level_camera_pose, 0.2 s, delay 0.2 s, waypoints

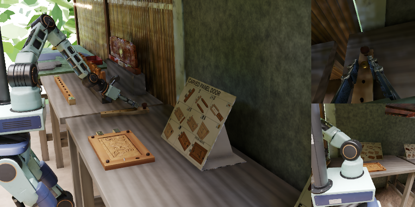R -152 632 2323, 74 58 34, 42 -1 -91, 30. Base. Camera 686, -1 26 96, 100 5 0
R462658831574558534542499409030 B500500500

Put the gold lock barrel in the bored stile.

R462659831574558534542499409030
